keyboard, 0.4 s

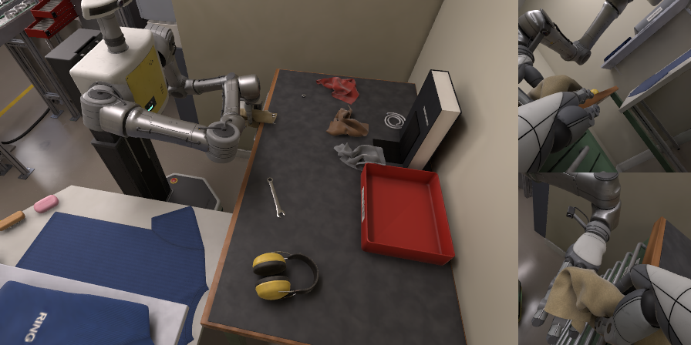R -44 920 1029, -4 96 -28, 21 29 94, 0, tips 18 49 131, 25 61 134, 7 59 134, -11 58 131. L -114 1018 1072, 2 77 -64, -2 64 77, 39, tips 31 -105 101, 29 -155 105, 5 -166 110, -19 -156 105. Base. Camera 1820, -1 78 62, 100 1 0

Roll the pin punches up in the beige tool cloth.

R> a1 r3 s3 k6 j2 L> a1 r3
